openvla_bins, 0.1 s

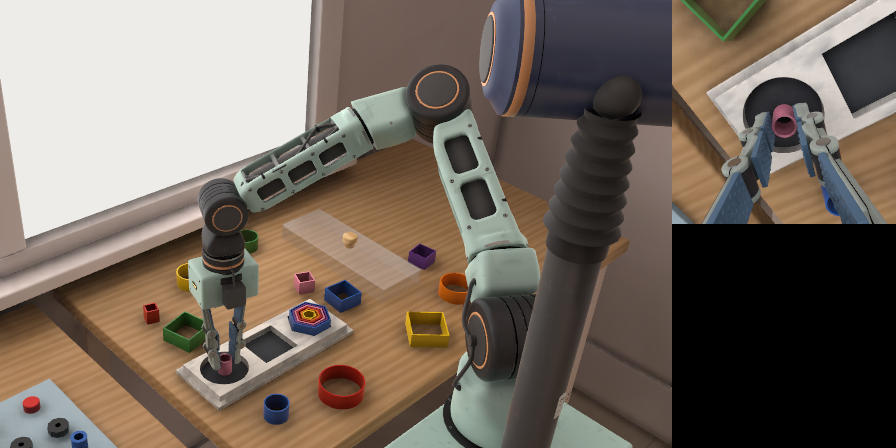R -184 212 1386, -6 85 53, 87 -21 45, 22. Base. Camera 970, 7 -85 -52

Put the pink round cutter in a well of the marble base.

128 129 129 128 128 128 34 128 128 128
